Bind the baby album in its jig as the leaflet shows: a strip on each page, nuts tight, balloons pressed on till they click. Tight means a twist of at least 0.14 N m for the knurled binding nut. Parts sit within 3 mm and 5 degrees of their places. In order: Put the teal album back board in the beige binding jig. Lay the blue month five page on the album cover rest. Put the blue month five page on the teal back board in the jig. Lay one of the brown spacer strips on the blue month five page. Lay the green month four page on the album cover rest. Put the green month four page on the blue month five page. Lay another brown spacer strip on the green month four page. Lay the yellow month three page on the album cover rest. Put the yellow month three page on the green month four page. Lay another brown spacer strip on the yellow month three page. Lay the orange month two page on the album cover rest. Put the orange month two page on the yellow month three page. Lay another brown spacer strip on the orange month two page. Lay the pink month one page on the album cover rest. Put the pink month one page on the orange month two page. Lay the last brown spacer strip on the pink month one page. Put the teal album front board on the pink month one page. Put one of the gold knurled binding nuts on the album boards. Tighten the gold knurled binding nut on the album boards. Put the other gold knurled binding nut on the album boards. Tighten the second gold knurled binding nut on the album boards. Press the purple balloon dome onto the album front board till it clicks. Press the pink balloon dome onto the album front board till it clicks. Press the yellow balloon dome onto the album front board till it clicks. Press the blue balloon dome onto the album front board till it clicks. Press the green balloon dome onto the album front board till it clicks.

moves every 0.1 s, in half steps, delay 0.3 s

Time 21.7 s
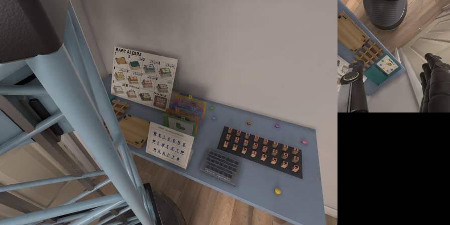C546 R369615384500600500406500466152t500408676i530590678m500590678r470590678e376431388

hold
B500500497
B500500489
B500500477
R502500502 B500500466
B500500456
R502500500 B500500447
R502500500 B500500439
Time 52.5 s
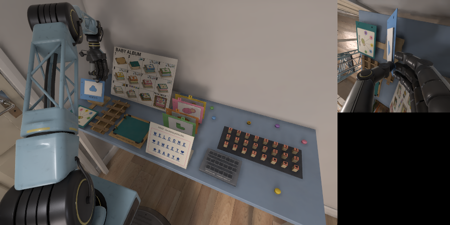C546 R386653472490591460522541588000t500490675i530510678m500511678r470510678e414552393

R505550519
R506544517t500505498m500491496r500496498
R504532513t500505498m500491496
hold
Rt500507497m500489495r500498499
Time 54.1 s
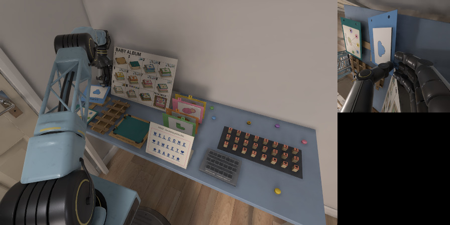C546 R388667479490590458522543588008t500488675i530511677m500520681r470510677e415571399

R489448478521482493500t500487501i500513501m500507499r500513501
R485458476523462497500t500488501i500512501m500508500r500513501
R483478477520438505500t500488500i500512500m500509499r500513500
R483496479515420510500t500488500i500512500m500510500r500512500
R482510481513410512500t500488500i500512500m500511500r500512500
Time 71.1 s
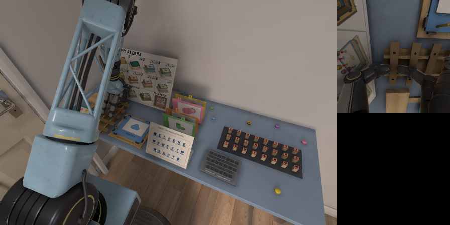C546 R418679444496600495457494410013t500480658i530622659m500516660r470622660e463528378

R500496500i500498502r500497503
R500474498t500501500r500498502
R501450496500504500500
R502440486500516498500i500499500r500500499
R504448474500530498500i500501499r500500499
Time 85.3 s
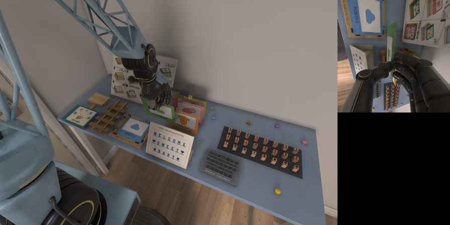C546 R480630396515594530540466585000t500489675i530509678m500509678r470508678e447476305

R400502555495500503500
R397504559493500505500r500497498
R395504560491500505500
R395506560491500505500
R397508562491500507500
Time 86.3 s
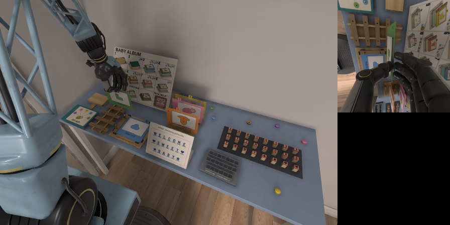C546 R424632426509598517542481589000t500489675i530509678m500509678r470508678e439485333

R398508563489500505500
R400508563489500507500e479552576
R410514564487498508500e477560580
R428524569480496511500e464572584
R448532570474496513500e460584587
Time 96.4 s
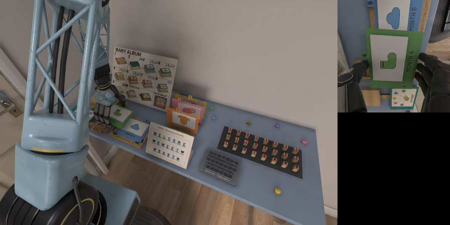C546 R425665406499600499456498410126t500422676i530572678m500572678r470571678e465502353

R574506464
R550504477
R528502488
R515502492
hold
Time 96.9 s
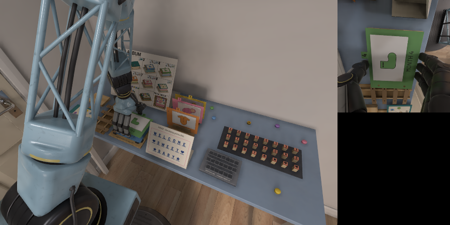C546 R447667395499600498457497410126t500422676i530572678m500572678r470571678e476499343

hold
hold
hold
hold
R492500503500500498500
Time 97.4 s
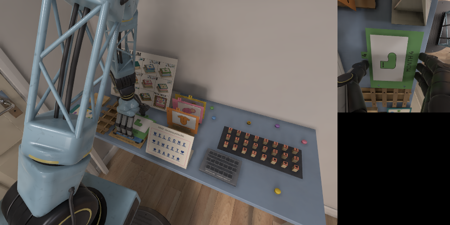C546 R449667394499600497457497410126t500422676i530572678m500572678r470571678e477499342

R483500508
R474502511501500496500
R474502511501500496500
R479502507
R487504506500500498500
R494504503
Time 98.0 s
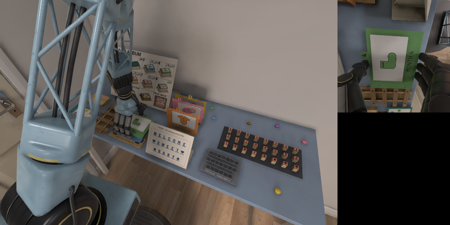C546 R445667395501600498457498410126t500422676i530572678m500572678r470571678e472499346

R495504503
R498506500
R500512500
R500514500
R500514500
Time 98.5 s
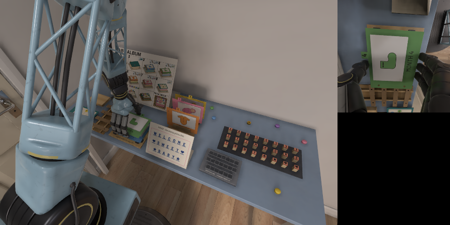C546 R442669396502600498457499410126t500422676i530572678m500572678r470571678e470500348

R500512500i500498500
R500510500
hold
hold
hold
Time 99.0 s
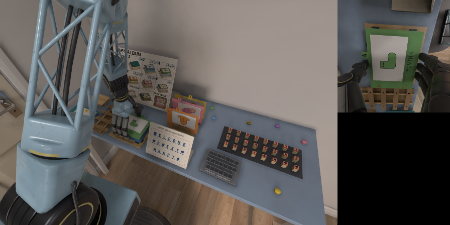C546 R442672396502600498457499410126t500422676i530572678m500572678r470571678e470502351

R500514500
R500526500t500504500i500498500
Rt500501500i500499500m500499500r500499500
Rt500499500i500501500m500501500r500501500
R500496498
R500496500t500499500i500502500m500501500r500501500
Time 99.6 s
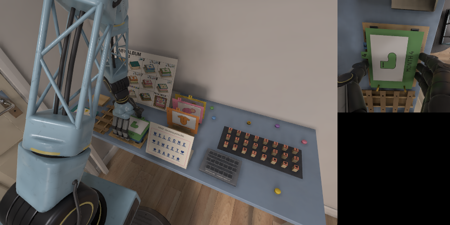C546 R442676396502600498457499410126t500422676i530572678m500572678r470571678e469504354

R500496500m500502500r500502500
R500492500t500497500i500503500m500504500r500504500
R500470500t500494500i500507500m500508500r500508500
R502446500t500496500r500507500
R504434503504500503500t500499500
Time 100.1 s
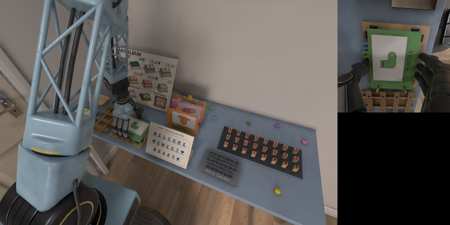C546 R442675396502600498457499410130t500420676i530574678m500574678r470573678e469503353

R505442505503500505500
R503466505501500504500
R502490502
hold
hold
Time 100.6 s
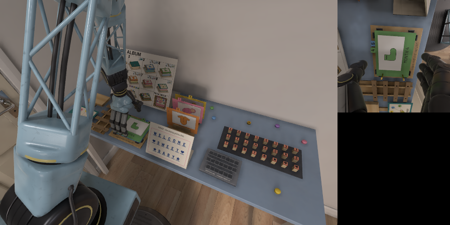C546 R443661397501600500457500410141t500417676i530581678m500581678r470581678e472495341

hold
hold
hold
R500502500
hold
R500500500
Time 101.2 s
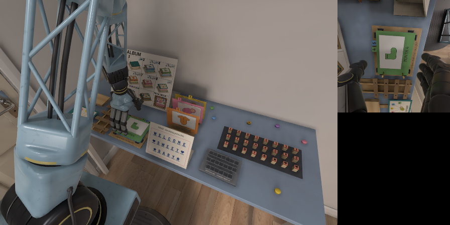C546 R443661397500600500457500410141t500416676i530581678m500581678r470581678e472496341

hold
hold
Ri500503500r500503500
Rt500497501i500511497m500503501r500511497
Rt500494501i500529489m500506501r500529489
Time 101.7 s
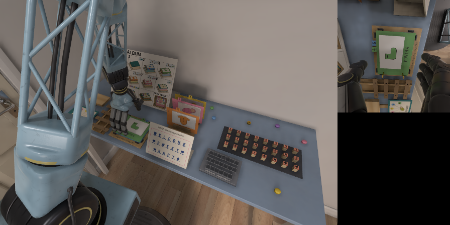C546 R443661397500600500457500410141t500416676i530581678m500581678r470581678e472496341

Ri500531487m500508500r500531486
Rt500494500i500530483m500506500r500530483
Ri500518488r500518488
Ri500510492m500501500r500510492
hold
hold
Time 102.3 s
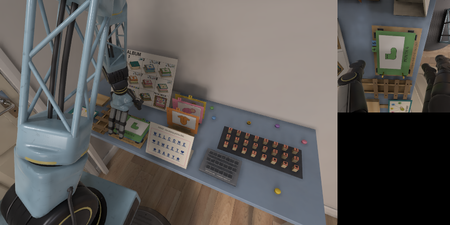C546 R443661397500600500457500410152t500409676i530618662m500590678r470618662e472496341

R485500522t500504500m500496500
R470502544t500507500m500493500
R460504557t500510500m500491500
R458504559t500510499m500490499
R458502559t500509499m500490499
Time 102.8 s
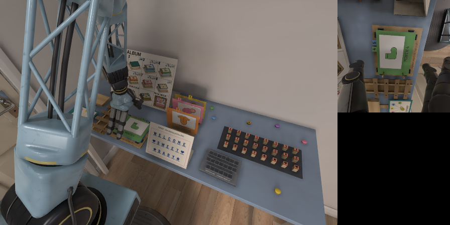C546 R441661400500600500457500410152t500410677i530624657m500588679r470620661e472498344

R457504561t500508499m500490499
R457504561502500500500t500507500m500490500
R456504558t500506500m500489500
R456504557t500507500m500489501
R458508555t500507499m500489500
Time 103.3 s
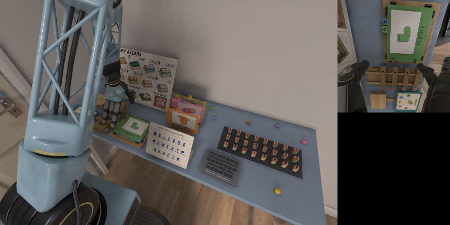C546 R429663416500600499457499410124t500424676i530624657m500572678r470620661e468505355

R464512543t500508499m500489500
R469516532t500508500m500488500
R473516521t500508500m500488498
R475518517t500509500m500488493
R478520513t500509500m500489488
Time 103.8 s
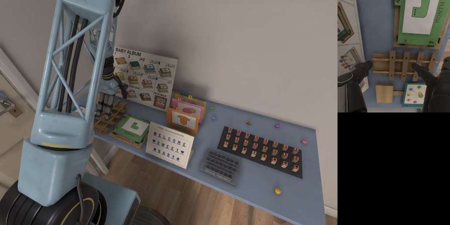C546 R419665430500600500457500410098t500434676i530624657m500555678r470620661e463512365

R480522511t500510500m500490485
R487514506t500509500m500490489
Rt500510496m500490494
Rt500510491m500490498
Rt500511486m500494499
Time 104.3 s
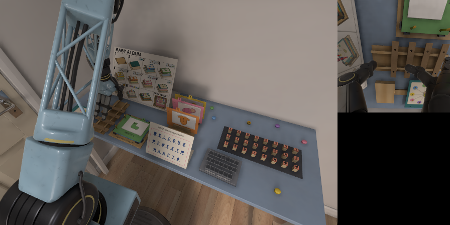C546 R412670434500600500457500410067t500446676i530624657m500536664r470620661e460517370

Rt500511485m500495499
Rt500510490m500496500
Rt500508495
Rt500507499
Rt500506500
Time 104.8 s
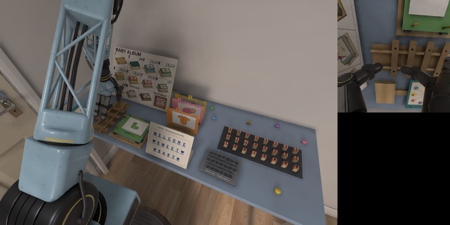C546 R412670434500600500457500410038t500463661i530624657m500525660r470620661e460516370

Rt500506501
R500504500t500502500m500499499
R500522498495500503500m500499500
R501540496491500507500t500503500
R503544496491500505500t500501499i500499501m500497499r500504497
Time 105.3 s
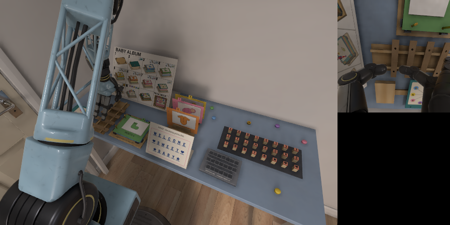C546 R412670434500600500457500410026t500473658i530624657m500522660r470620661e460517371

R502534498t500501500i500500499m500501500r500505496
R500516500t500502500m500501500
Ri500501499
hold
R500500498
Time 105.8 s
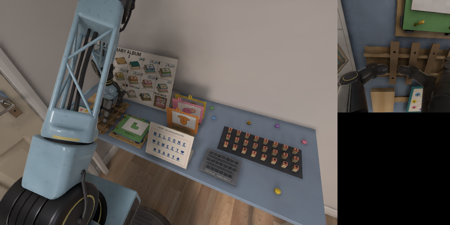C546 R412679433497600495457494410023t500474657i530623658m500521660r470623658e462524376

Rt500502500m500499500
Rt500505500m500496500
hold
Rt500504500m500496500
Rt500503500m500496500
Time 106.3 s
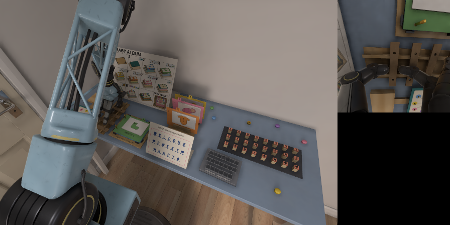C546 R412679433497600495457494410021t500477658i530625657m500521660r470623658e462524376

Rt500503500m500496500
Rt500499500m500499500
R500500500t500499499i500497502m500498499r500500499
Ri500495505r500498501
Rt500501499i500494505m500498499r500498502
Ri500494505
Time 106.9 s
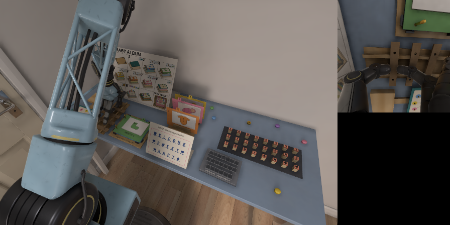C546 R412679433497600495457494410013t500481658i530625657m500517660r470623658e462524376

Rr500502498
Ri500497502r500501499
R500496500
R500474500500502500500
R500450498500504500500r500502498
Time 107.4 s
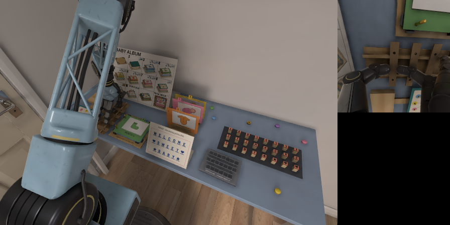C546 R412679433497600495457494410013t500480658i530617663m500516660r470619662e462524376

R503440490500516500500
R507448481500530500500
R510468469500550498500
R515488462500564498500
R516500458499570496500
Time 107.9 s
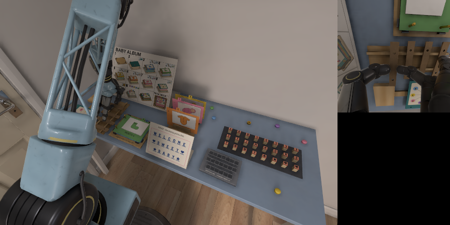C546 R413669432497600496450495414013t500480658i530616664m500516660r470615665e462516369

R516504458499574496500
R514502456501574496500
R516502456501574496500
R516502456501574496500
R516502458500574498500
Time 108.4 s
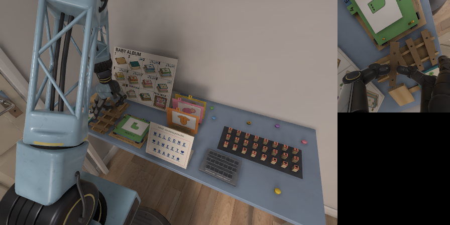C546 R417667422497600498409497459013t500480658i530616664m500516660r470615666e453505361

R514502458500570498500
R513502461501564496500
R510502471499546496500
R507502479498526498500
R508502485
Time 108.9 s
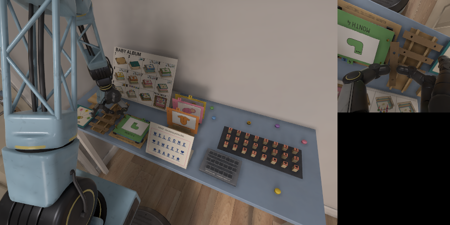C546 R421668410499600500403499526013t500480658i530616664m500516660r470615666e442499355

R504500488500502500500
hold
hold
hold
R500500498
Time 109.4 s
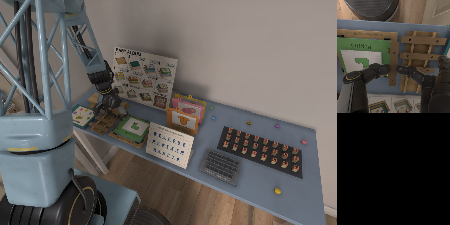C546 R422668405500600500410500543013t500480658i530616664m500516660r470615666e440497353

hold
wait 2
R508500499t500501500
R516502498502502500500i500501500r500505496
R519504497i500501499r500506495
R515504496i500501499m500499500
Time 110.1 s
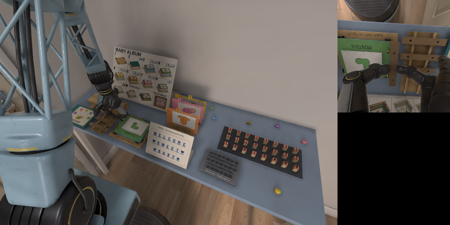C546 R423669405500600500410500543013t500480658i530616664m500516660r470615666e440497353

R510506499i500501499r500505496
R506506499i500502498
R502508500i500502499
R500512500i500502499r500502498
R500514500
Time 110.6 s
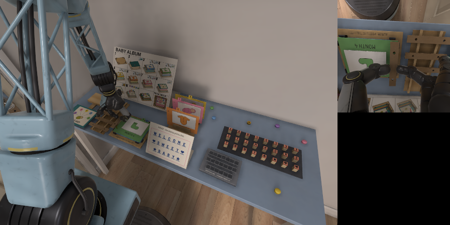C546 R426670404500600501410499543012t500480658i530618663m500516660r470619662e442498354

R500514500i500501499r500501499
R500512500i500502498
R500510500
hold
hold
